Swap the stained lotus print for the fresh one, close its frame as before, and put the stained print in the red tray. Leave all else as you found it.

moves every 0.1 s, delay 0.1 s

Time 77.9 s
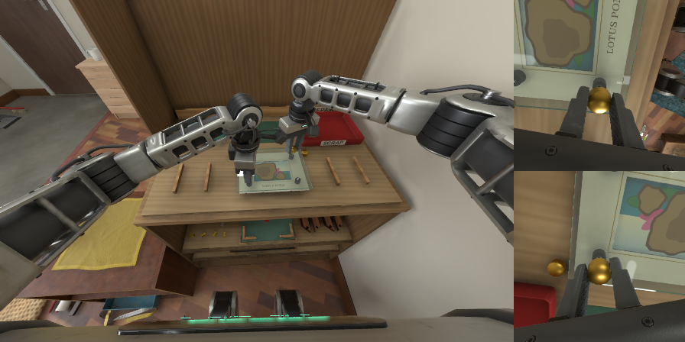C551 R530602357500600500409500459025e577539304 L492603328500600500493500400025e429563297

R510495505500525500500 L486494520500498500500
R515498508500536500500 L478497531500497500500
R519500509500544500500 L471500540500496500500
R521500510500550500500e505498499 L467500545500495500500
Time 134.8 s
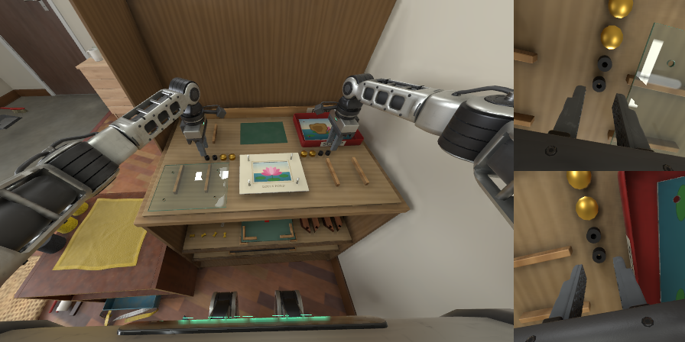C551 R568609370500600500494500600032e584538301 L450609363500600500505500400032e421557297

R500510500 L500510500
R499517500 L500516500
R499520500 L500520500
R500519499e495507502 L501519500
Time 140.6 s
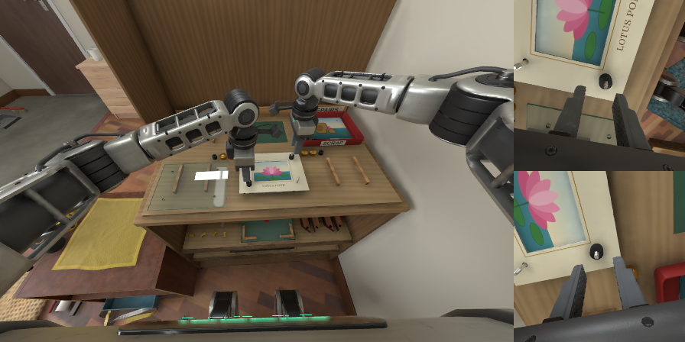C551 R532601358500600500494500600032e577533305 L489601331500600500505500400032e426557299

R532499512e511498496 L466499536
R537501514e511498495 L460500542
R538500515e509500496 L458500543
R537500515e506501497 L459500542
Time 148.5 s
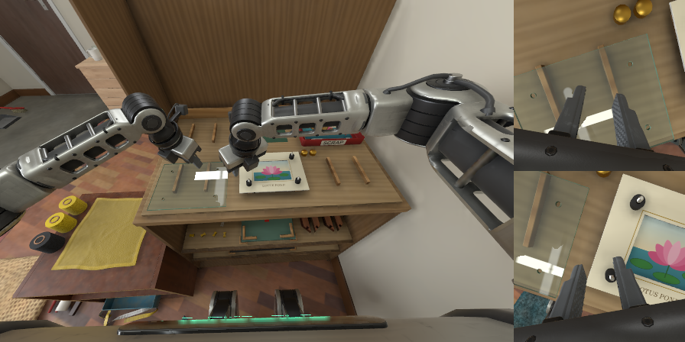C551 R483599332486595526587499550032e562536308 L447599338512595528592500461032e388558273

R456498501502529514500e465511497 L459498484503471487500
R471499501502519510500e475509497 L473499489502480491500
R486500501501510506500 L487499495501490496500
L496500498500497499500
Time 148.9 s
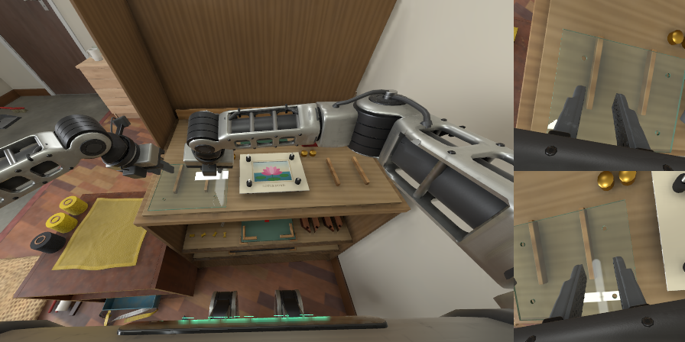C551 R464599332481591537598517509032e546541307 L429599331515591539598482503032e375551254

hold
hold
R500500500
hold
R500500500500500500540 L500500500500500500540
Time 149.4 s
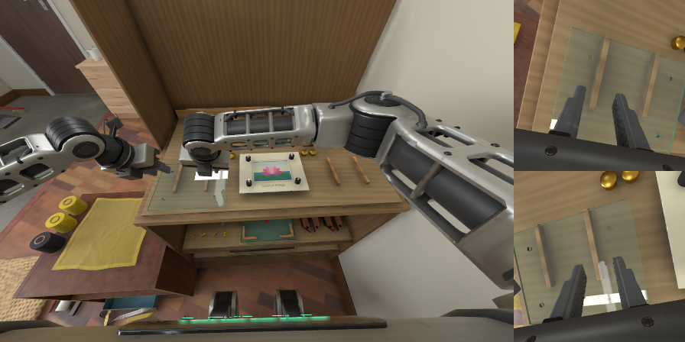C551 R462598332480591538598519506032e545541307 L428598330515591540598481506032e374550252

R500500500500500500540 L500500500500500500540
R500500500500500500540 L499500500500500500540
R500500500500500500540 L499500500500500500536
L500500500
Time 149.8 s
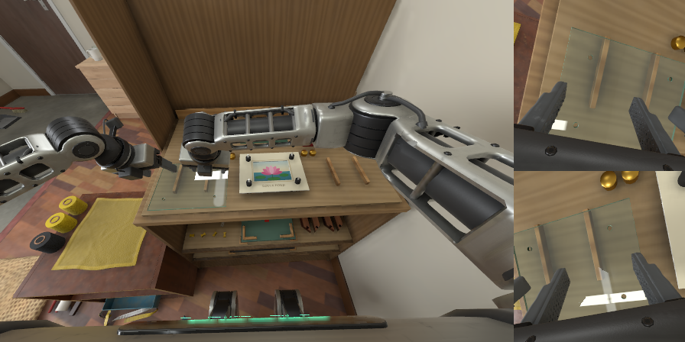C551 R462598332480591538598519506072e545541307 L428598330515591540598481506086e374550252

hold
hold
hold
R500502500 L500502500
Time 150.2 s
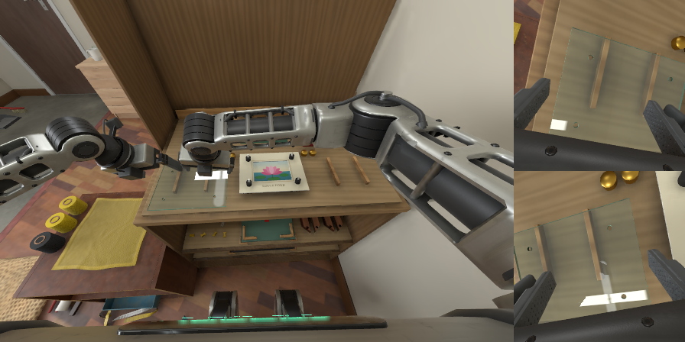C551 R462598332480591538598519506108e545541307 L428598330515591540598481506108e374550252

R500510500 L500511500
R501520500 L500521500
R501529500 L500528500
R501531500 L501531500
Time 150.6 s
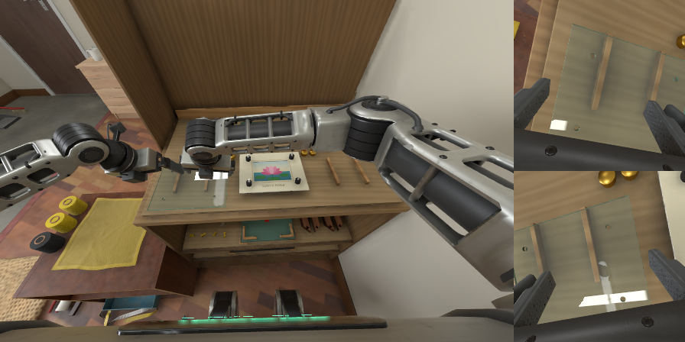C551 R462603332480591537598519506108e545543306 L428603330515591540598481506108e375552252

R500526499 L501526500
R500518500 L500518500
R500509500 L500509500
hold
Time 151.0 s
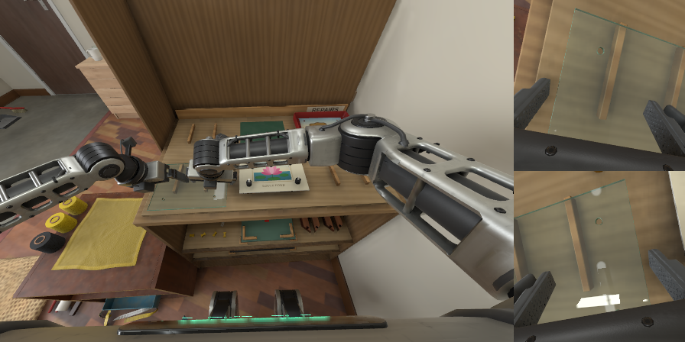C551 R463613332480591537598519506108e544550305 L428614330515591540598481506108e376556251

hold
hold
R500500500500500500473 L500500500500500500473
hold
hold
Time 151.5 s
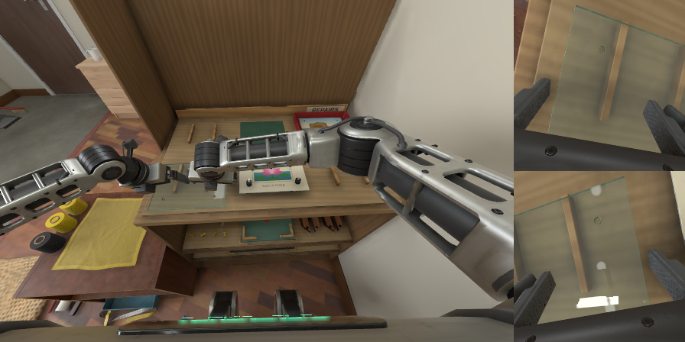C551 R463614332480590538598519506097e544550305 L428614330515591540598481506094e376556252

L504499499
R496493498500500501500 L504493499
R496483499e499489503 L504484500
R497474499e500483505 L505474501
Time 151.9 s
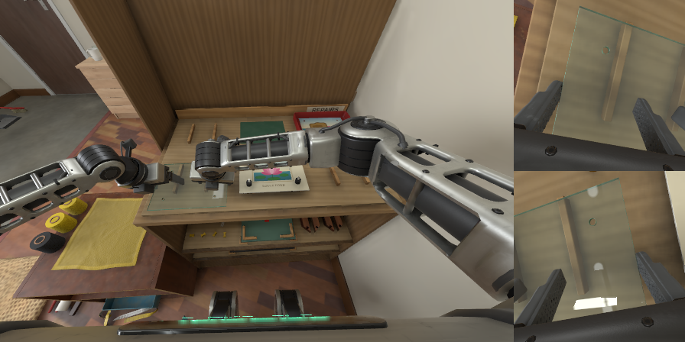C551 R464614332481591538598518505082e544550305 L427614330514591540598482506082e376556251

R499469499 L507469501
R505471500 L513472502
R514480502 L522481503e506502515
R527490505 L536490506
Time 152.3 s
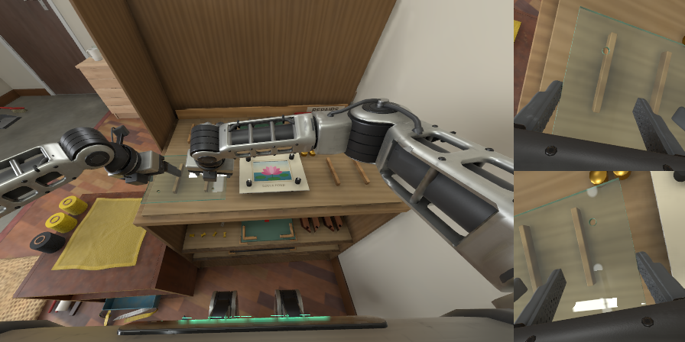C551 R465603333482591538598518505082e547543307 L429603331514591540598483506082e375553253

R541496508 L549496509
R551498510 L559498511
R556499511e554493493 L564499511
R557499510 L565499511
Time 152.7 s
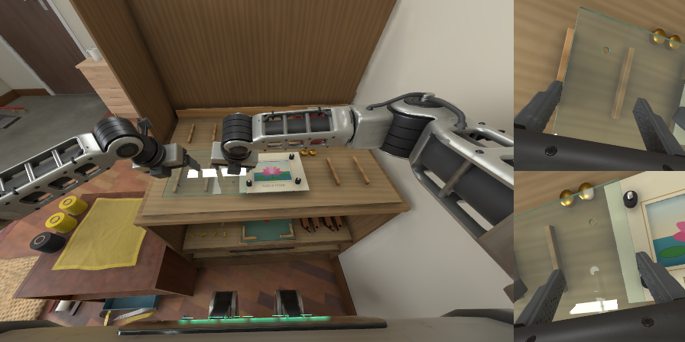C551 R482601336482591538598518505082e564542307 L446601334514591540598482506082e384561265

R558499510 L566498511
R558499511 L566498512
R557498511 L565498512
R551498510e540492477 L559499510e547503527
